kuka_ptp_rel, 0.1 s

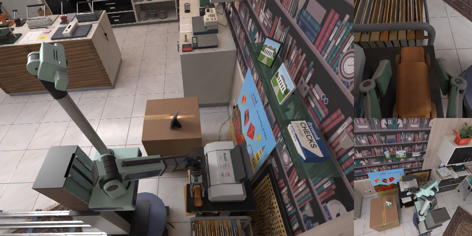R joints -25 56 69 69 -49 -90 -48, 497 21 729, -1 -84 -55, -100 1 0, 63. Torso joints 698. Base. Camera 490 -423 2116, -7 63 -77, 100 0 -10

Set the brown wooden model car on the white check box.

PTP_REL {A1 0.00, A2 -0.69, A3 2.7, A4 2.7, A5 -0.02, A6 0.46, A7 0.52}
